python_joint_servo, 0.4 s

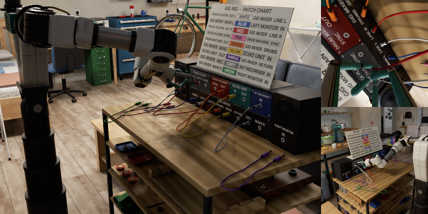R joints 82 24 -118 102 6 -73 -2, 730 -9 117, 89 -1 -46, -20 90 -39, 27, tips 0 -10 181, -37 -22 123, -4 4 175. Torso joints 422. Base. Camera -212 -1421 569, 45 84 -31, 88 -48 -2
arm.servo_j([1.424, 0.419, -2.067, 1.773, 0.097, -1.268, -0.035])
arm.gripper.move(0.027)
arm.move_thumb(0.000, -0.010, 0.181)
arm.move_index(-0.037, -0.022, 0.123)
arm.move_middle(-0.004, 0.004, 0.175)
torso.move(0.422)
base.move(0.000, 0.000, 0.000)

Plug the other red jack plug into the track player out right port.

arm.servo_j([1.424, 0.416, -2.065, 1.754, 0.101, -1.252, -0.040])
arm.gripper.move(0.012)
arm.move_thumb(0.000, -0.007, 0.181)
arm.move_middle(-0.001, 0.000, 0.173)
